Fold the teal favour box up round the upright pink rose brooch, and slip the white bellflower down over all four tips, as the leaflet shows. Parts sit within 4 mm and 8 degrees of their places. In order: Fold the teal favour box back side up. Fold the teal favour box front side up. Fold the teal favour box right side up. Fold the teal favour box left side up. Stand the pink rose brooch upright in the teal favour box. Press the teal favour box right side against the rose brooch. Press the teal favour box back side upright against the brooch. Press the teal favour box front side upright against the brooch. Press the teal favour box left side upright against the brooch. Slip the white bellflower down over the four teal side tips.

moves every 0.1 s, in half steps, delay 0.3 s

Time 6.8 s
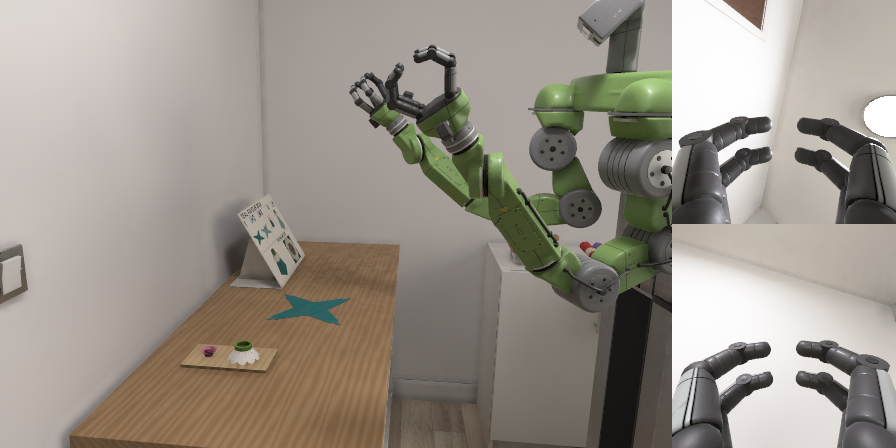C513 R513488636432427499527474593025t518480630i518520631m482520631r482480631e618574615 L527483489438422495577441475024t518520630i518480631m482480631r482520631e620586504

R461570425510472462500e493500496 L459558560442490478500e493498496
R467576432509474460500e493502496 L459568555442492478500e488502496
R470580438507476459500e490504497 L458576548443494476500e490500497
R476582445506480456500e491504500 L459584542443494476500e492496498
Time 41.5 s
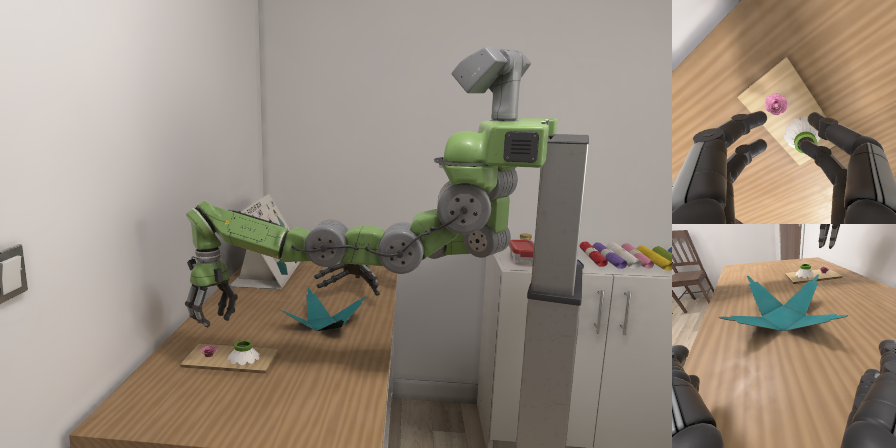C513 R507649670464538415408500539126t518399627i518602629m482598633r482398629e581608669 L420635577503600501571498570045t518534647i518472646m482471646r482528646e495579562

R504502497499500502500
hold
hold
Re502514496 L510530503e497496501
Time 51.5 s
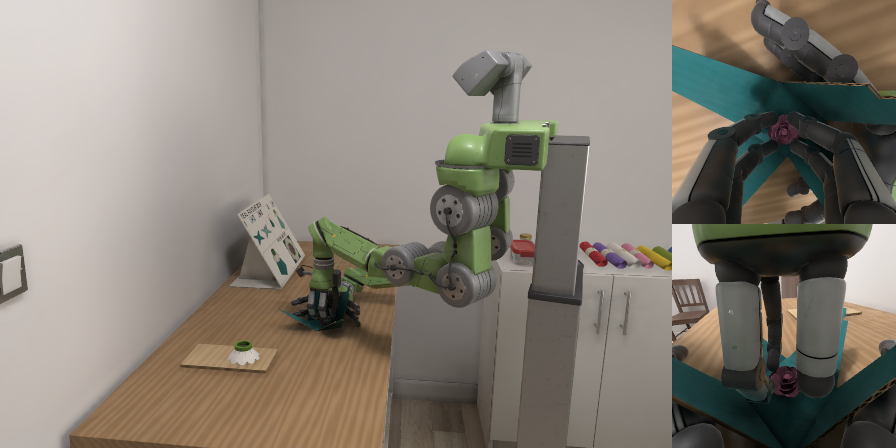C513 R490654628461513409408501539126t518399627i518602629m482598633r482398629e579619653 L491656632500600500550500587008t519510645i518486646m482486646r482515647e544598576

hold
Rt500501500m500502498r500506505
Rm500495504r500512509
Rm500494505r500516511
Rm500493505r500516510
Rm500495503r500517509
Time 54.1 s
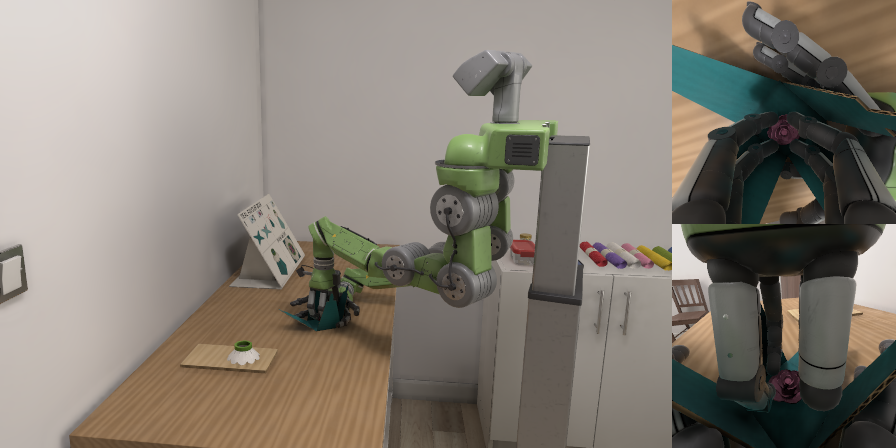C513 R490654627461513409408501539126t518400627i518602629m482590639r482451645e579619653 L491656632500600500550500587008t519510645i518486646m482486646r482515647e544599575

Rr500500503
hold
Rr500503502
Rr500501500
Rm500497502r500500499
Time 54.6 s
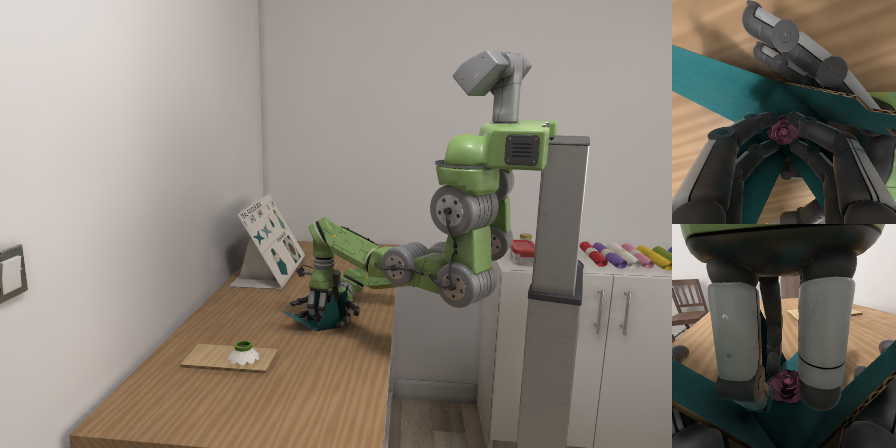C513 R490654627461513409408501539126t518400627i518602629m482590639r482447648e579619653 L491656632500600500550500587008t519510645i518486646m482486646r482515647e544599575

Rm500495503r500501499
Rr500503499
Rm500496502r500504499
Rm500496502r500505499
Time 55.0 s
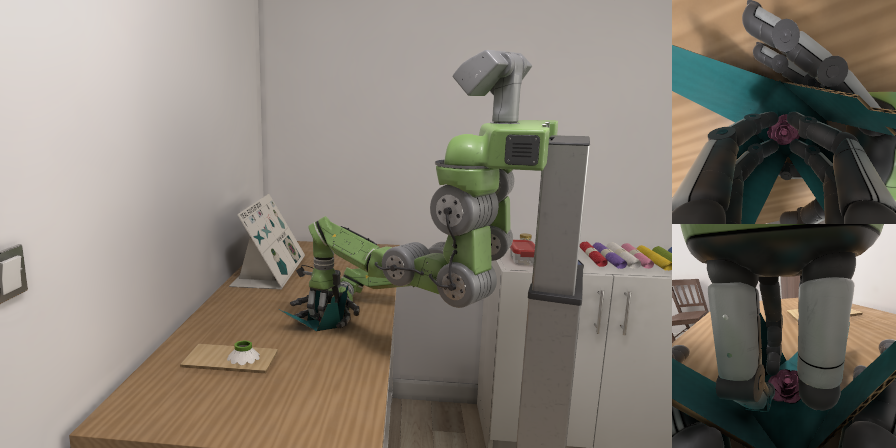C513 R490654627461513409408501539126t518400627i518602629m482589640r482446647e579619653 L491656632500600500550500587008t519510645i518486646m482486646r482515647e544599575

Rm500496502r500506499
Rm500495502r500506499
Rr500506500
Rm500496501r500504501
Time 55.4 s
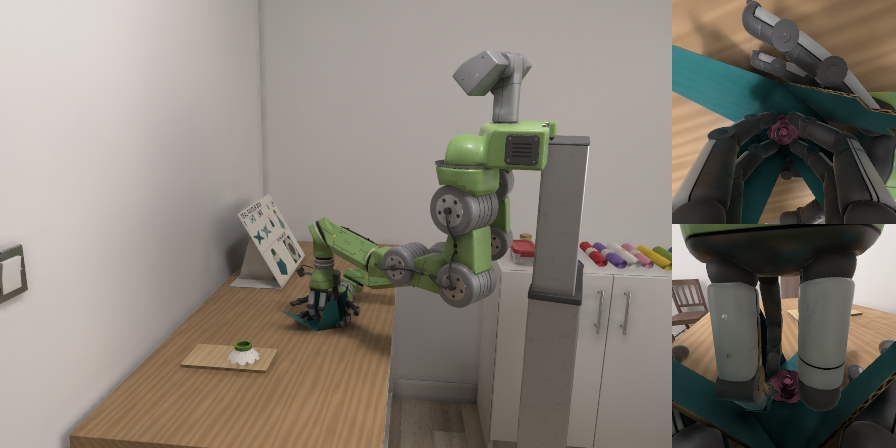C513 R490654627461513409408501539126t518400627i518602629m482583643r482449646e579619653 L491656632500600500550500587008t519510645i518486646m482486646r482515647e544599575

Rm500496501r500503502
Rm500495501r500502503
Rm500493502r500502503
Rm500491503r500502502
Rm500494502r500504501
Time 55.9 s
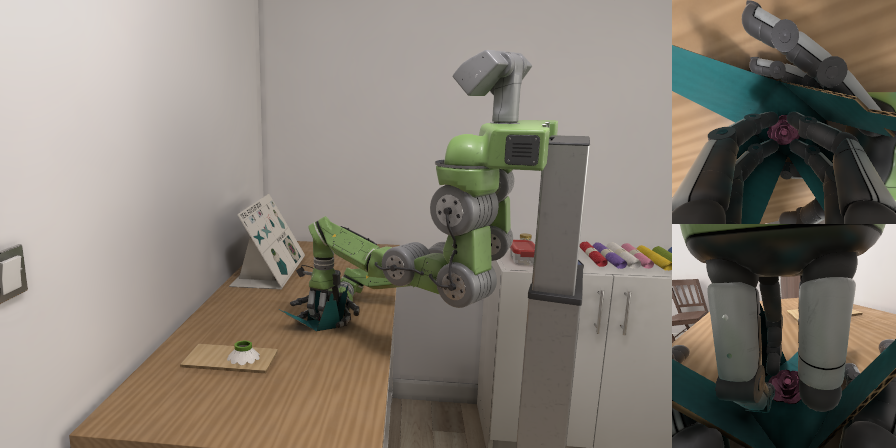C513 R490654627461513409408501539126t518400627i518602629m482578645r482450646e579619653 L491656632500600500550500587008t519510645i518486646m482486646r482515647e544599575

Rm500490503r500506499
Rm500487504r500503499
Rr500501498
Rr500501498
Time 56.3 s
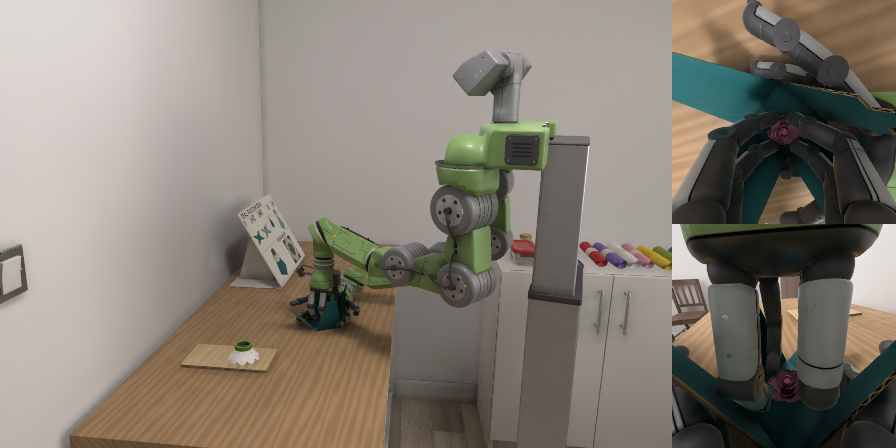C513 R490654627461513409408500539126t518400627i518602629m482575645r482447648e579619653 L491656632500600500550500587008t519510645i518486646m482486646r482515647e544599575

Rr500502498
Rr500504499
L501504498
hold
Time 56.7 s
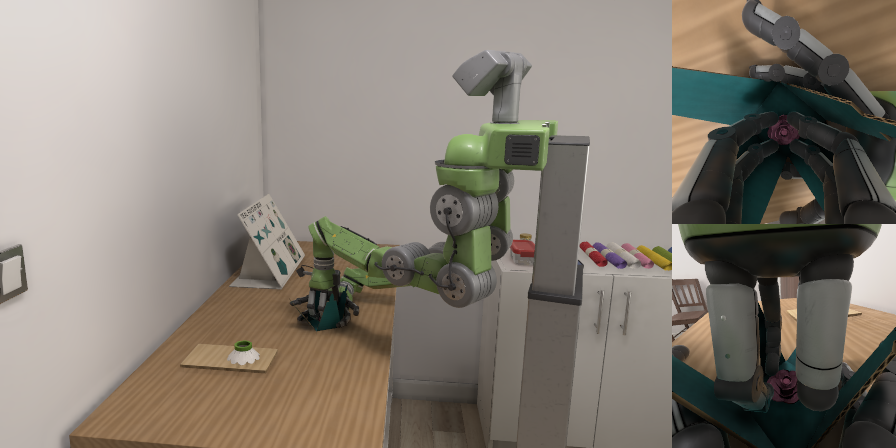C513 R490654627461513409408500539126t518400627i518602629m482570647r482447646e579619653 L491656632500600500549500587008t519510645i518486646m482486646r482515647e544599575

hold
hold
Ri500499500m500498499r500501502
Rm500494500r500504503
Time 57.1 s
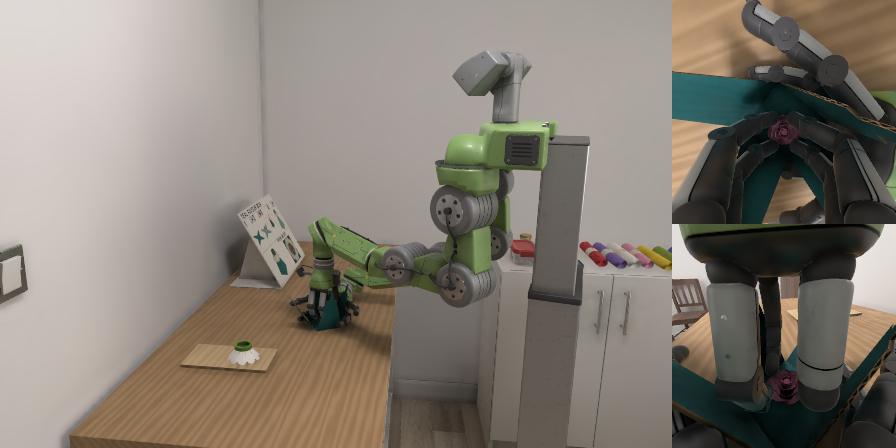C513 R490654627461513409408500539126t518400627i518602629m482569647r482449645e579619653 L491656632500600500549500587008t519510645i518486646m482486646r482515647e544598576

Ri500501500m500494501r500507504
hold
Rm500495501r500508503
Rr500508501
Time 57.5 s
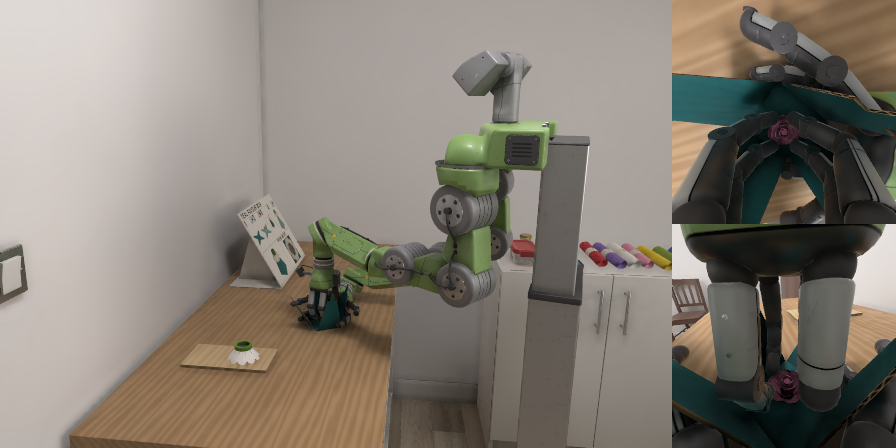C513 R490654627461513409408500539126t518400627i518599631m482569646r482448647e579619653 L491656632500600500549500587008t519510645i518486646m482486646r482515647e544598576

Rr500507499
hold
L502506496
hold
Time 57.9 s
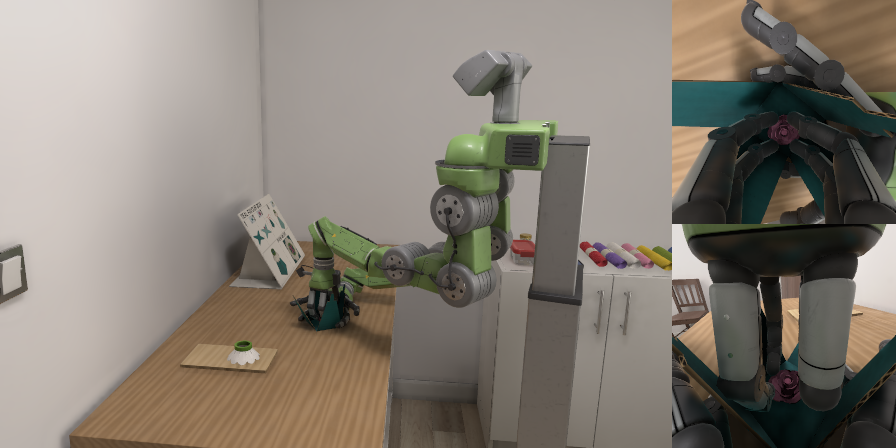C513 R490654627461513409408500539126t518400627i518602629m482569646r482449649e579619653 L491656632500600500549500587008t519510645i518486646m482486646r482515647e544598576

hold
R498500499
R496500498
R496498498
R496498500
Rr500499499
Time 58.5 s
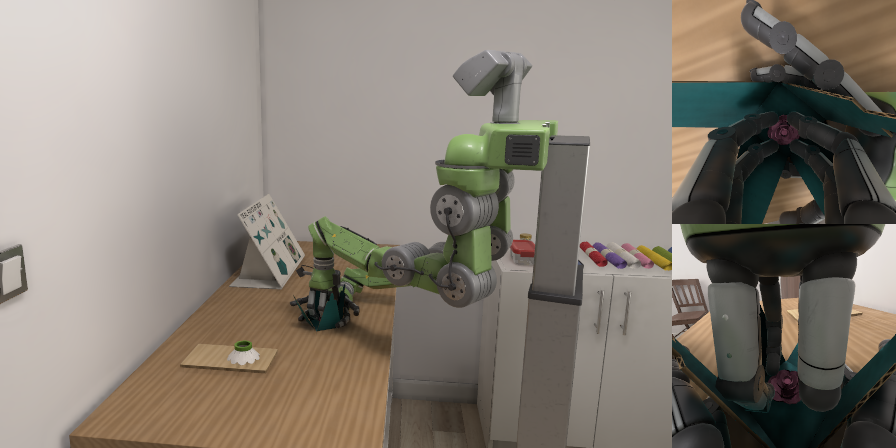C513 R490654627461513409408500539126t518400627i518602630m482568646r482450647e579619653 L491656632500600500549500587008t519510645i518486646m482486646r482515647e544599576

hold
Rm500495500
Rr500503500
Rm500492500r500506501
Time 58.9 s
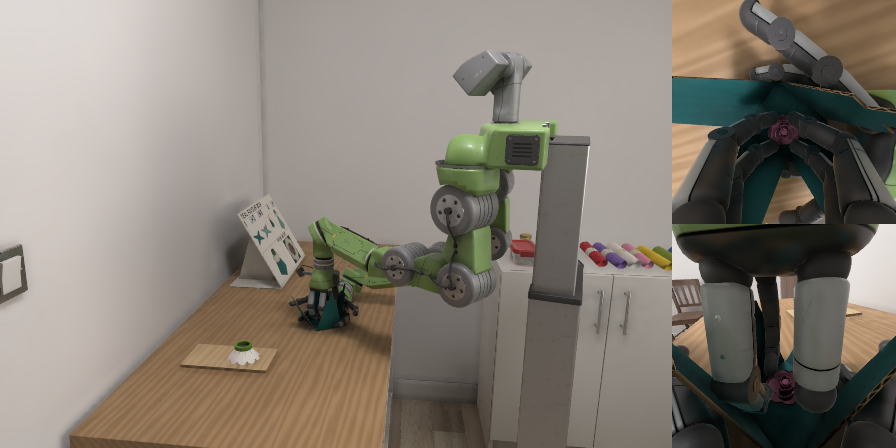C513 R489654627461513409408501539126t518400627i518602630m482567646r482448646e579619653 L491656632500600500549500587008t519510645i518486646m482486646r482515647e544599576

Rm500484502r500509502 L504504497
Rm500482503r500511503
Rm500482502
Rm500482502r500513502 L503506499
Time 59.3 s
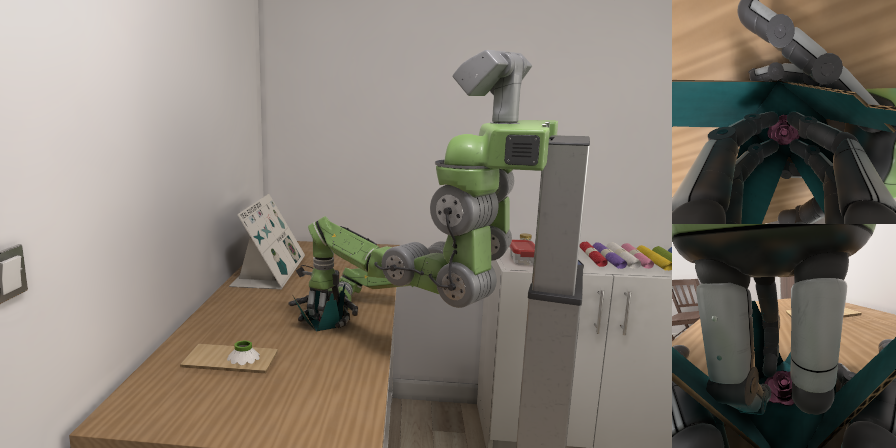C513 R489654627461513409408500539126t518400627i518602630m482564646r482447646e578619653 L491656632500600500549500587008t519510645i518486646m482486646r482515647e544599575

Rm500482501r500515501
Rr500517500
hold
hold
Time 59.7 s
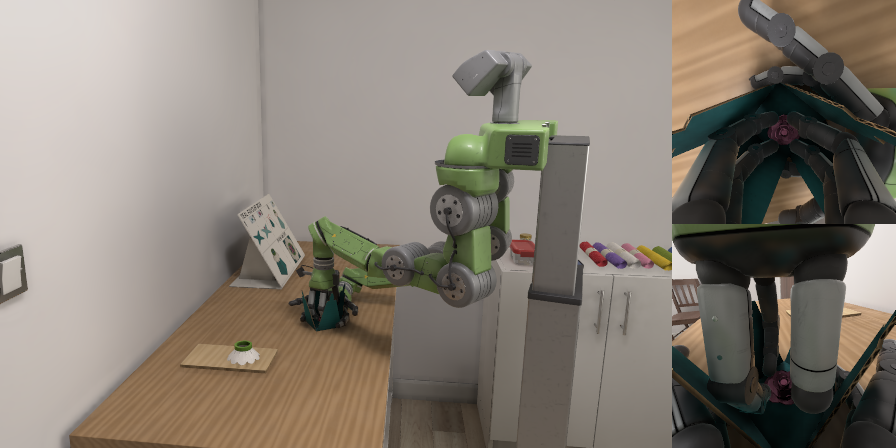C513 R489654627461513409408500539126t518400627i518602630m482558646r482446647e578619653 L491656632500600500549500587008t519510645i518486646m482486646r482515647e544599576

L502504496
hold
L504506497
hold
Lt499495498i500512495m500512495r500485494
L501504498t499500499i500507497m500506497r500491496
L502502496t499508501i500497500m500497500r500502499
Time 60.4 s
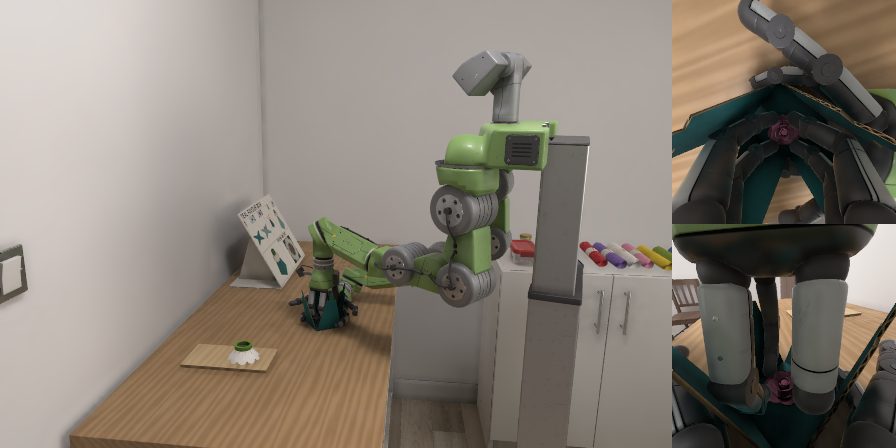C513 R489654627461513409408500539126t518400627i518602630m482558646r482449646e579619653 L491656632500600500549500587008t519510645i518486646m482486646r482515647e544598576

L504500497t499514502i500490501m500490501r500509500
Lt499514502i500488501m500488501r500510500
Li500488501m500488501r500511501
Rr500501501 L501494498t500503500i500491500m500491500r500509500
R501498498r500503501 L501474498i500493500m500492500r500509501
Rr500506501 L501450498r500509501
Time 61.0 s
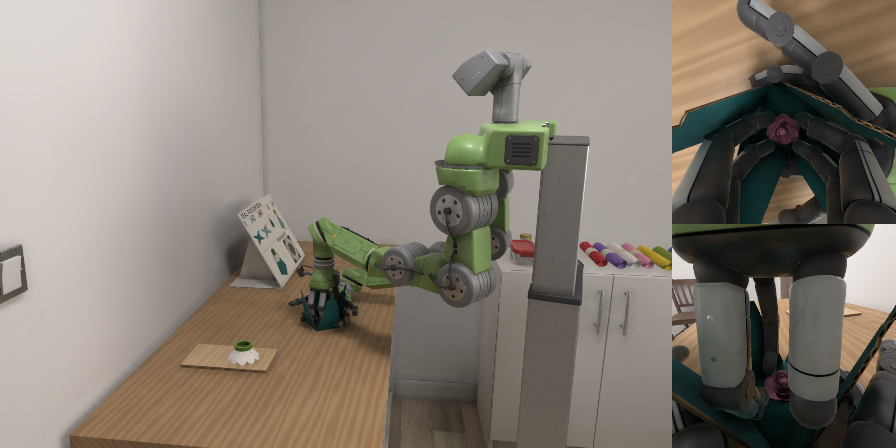C513 R489654627461513409408500539126t518400627i518602630m482558646r482448646e579619653 L491656632500600500549500587027t518523647i518480646m482480647r482520646e544598575

Rr500513502e497498501 L501424498i500494501m500499500e495474506
Rr500516502 L501406498m500503500e491470509
Rr500517501e497502501 L501390498i500498500m500504500r500501500e489454513
L497384496499500502500i500501500e487448513
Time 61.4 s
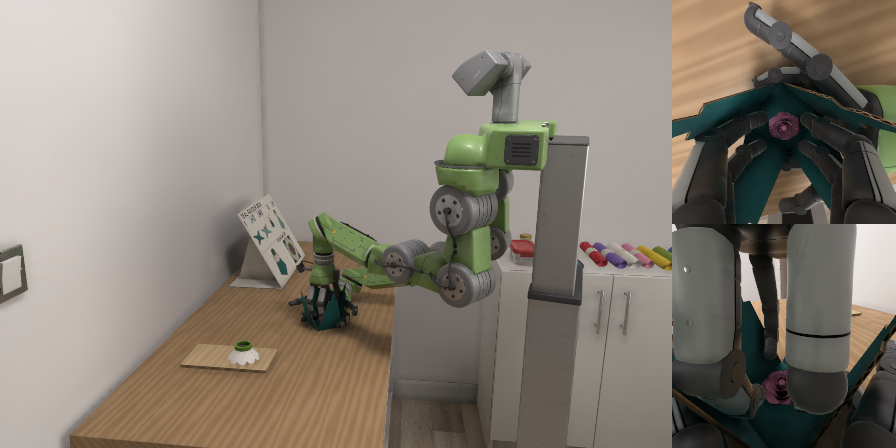C513 R489654627461513409408500539126t518400627i518602630m482555646r482443646e578619653 L491651632500600500549500587036t518525647i518473646m482471647r482527647e544596575

L484404479502496505500i500503500m500502500r500497500e488466501
Re497498501 L463434457505494512500i500504500r500496500e491496487
L444470429506490519500i500504500r500496500
L430496412507486526500
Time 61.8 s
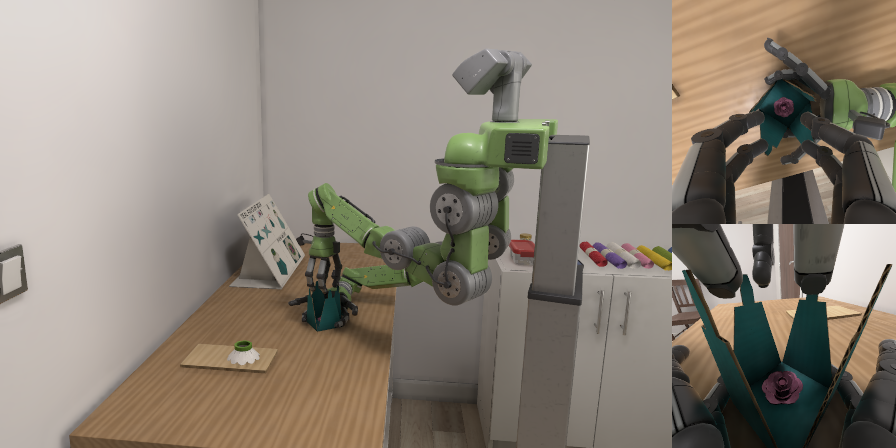C513 R489654627461513409408500539126t518400627i518602630m482550647r482451646e578619653 L490626631498600501549500587039t518525647i518471647m482474647r482530647e542586577

L423508403510484530500
L424510402510486530500
L423510403510486530500
L423512403510486530500
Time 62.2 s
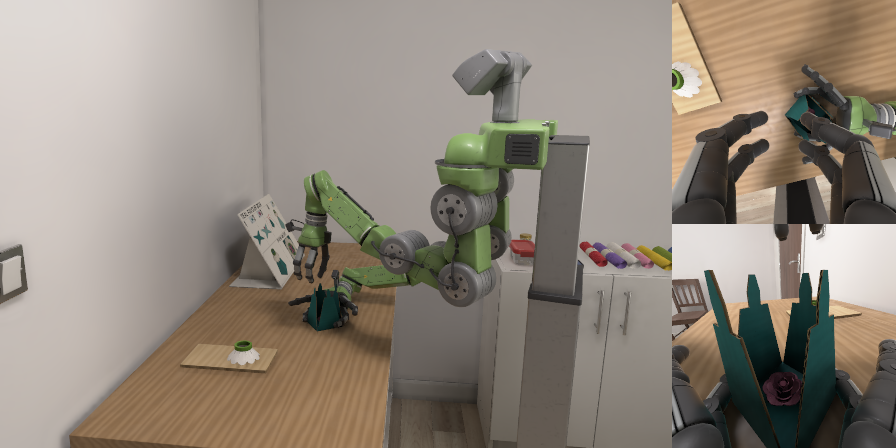C513 R489654627461513409408500539126t518400627i518602630m482550647r482452646e578618653 L479620618486599505543501590035t518525647i518474647m482475647r482526647e542592571

L423512403509484531500
L422512405509484531500
L422512405509486531500
L427516410510486530500
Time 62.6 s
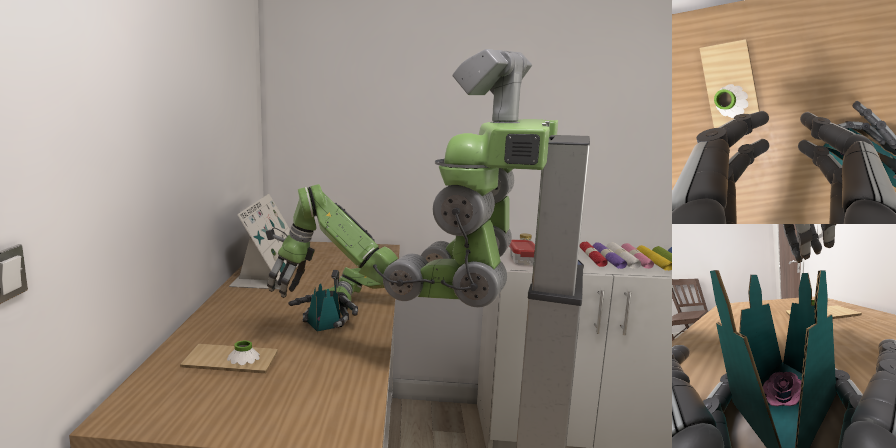C513 R489654627461513409408500539126t518400627i518602630m482550647r482452646e578618653 L462623598465593511533501595034t518525647i518475647m482475647r482525647e543604561

L446542433506488523500
L471564463504494515500
L489552486
L497524496
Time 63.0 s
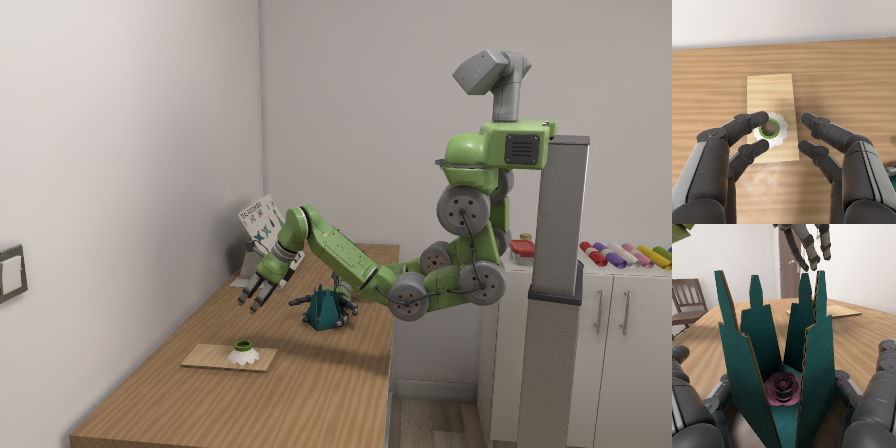C513 R489654627461513409408500539126t518400627i518602630m482549647r482453646e578618653 L444626577445583512522500598034t518525647i518475647m482475647r482525647e543613554

L499506502
Le496516503
L502500501
hold
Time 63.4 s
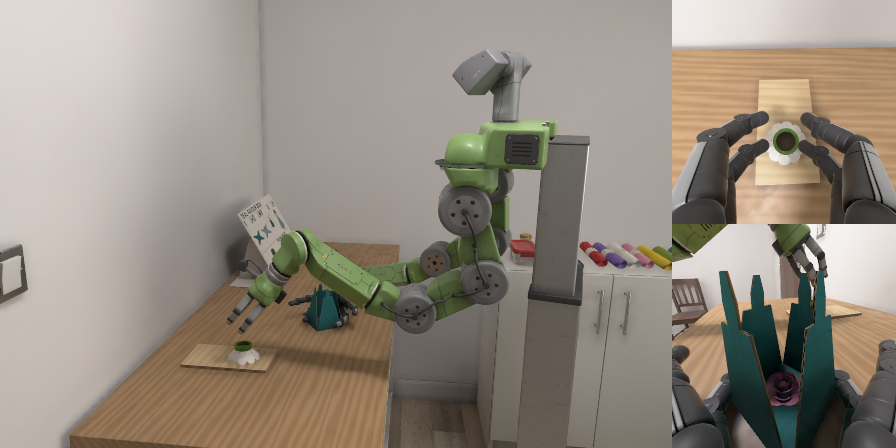C513 R489654627461513409408500539126t518400627i518602630m482549647r482453646e578618653 L440635572440579512519500598034t518525647i518475647m482475647r482525647e547618552

hold
Rm500491500r500506501
Rm500489499r500510500
Rr500514500
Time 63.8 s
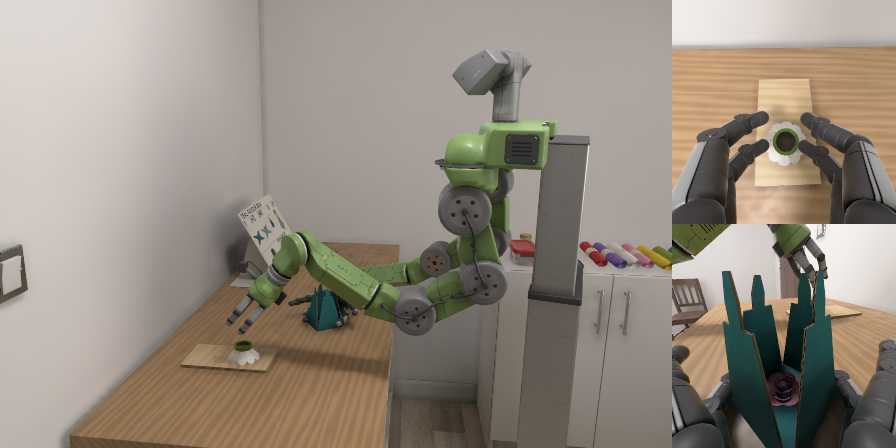C513 R489654627461513409408500539126t518400627i518602630m482549647r482453646e578618653 L440635572439579512519500598034t518525647i518475647m482475647r482525647e546619552

Rr500516500
Rr500515500
Rr500513500
hold
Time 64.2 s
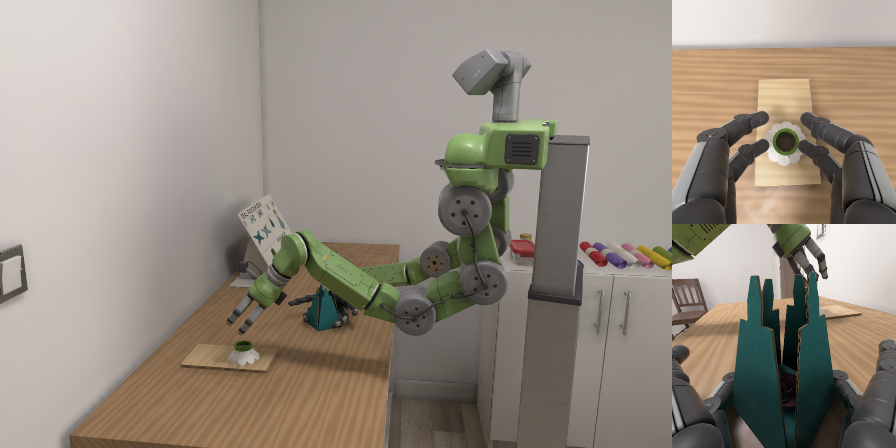C513 R489654627461513409408500539126t518400627i518602630m482546646r482457646e578618653 L440635572439579512519500598034t518525647i518475647m482475647r482525647e546619552

hold
hold
hold
L498514504t500501500i500499500m500499500r500501500
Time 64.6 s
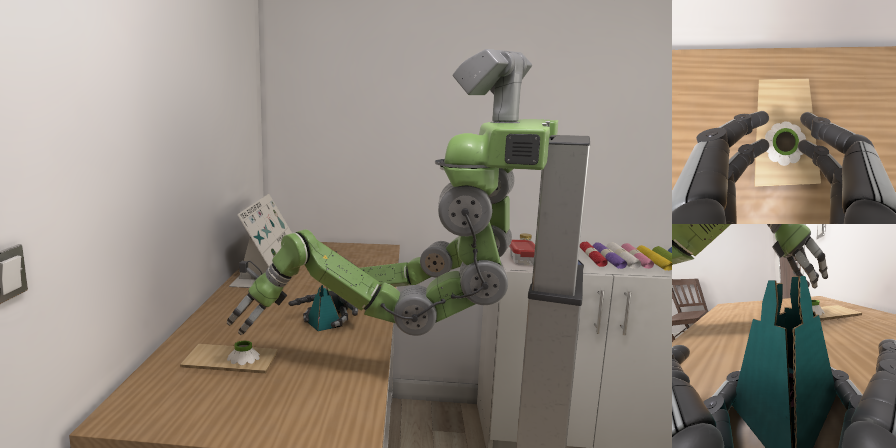C513 R489654627461513409408501539126t518400627i518602630m482547646r482460647e578618653 L440635572439579512519500598034t518525647i518475647m482475647r482525647e546619552

L495530506500498500500t500506500i500493500m500494500r500506500
L493534505t500512500i500488500m500488500r500512500
L496532504t500512500i500488500m500488500r500512500
L498530504
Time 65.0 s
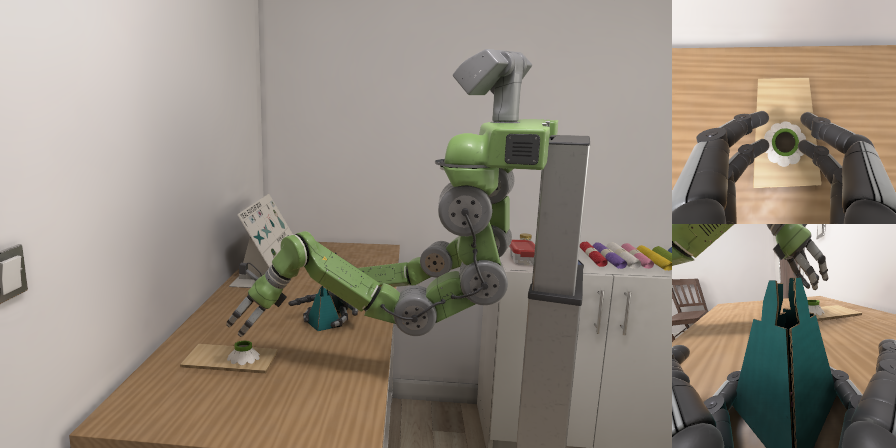C513 R489654627461513409408501539126t518400627i518602630m482547646r482461647e578618653 L440638573440579512519500598035t518526647i518475647m482474647r482526647e546620552

L501530503
L500524500i500498500m500498500
L501520498
L503512499
